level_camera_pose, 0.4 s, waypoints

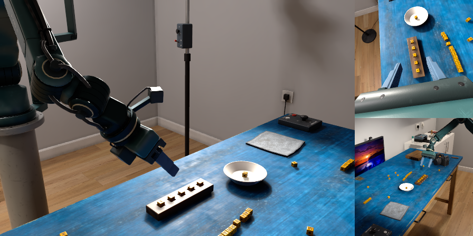R -35 300 575, 48 77 43, 67 0 -74, 60. Camera 1216, 0 33 94, 100 1 0
R491575394548577543567500426060

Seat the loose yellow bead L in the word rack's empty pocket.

R490571392548576543567500426059
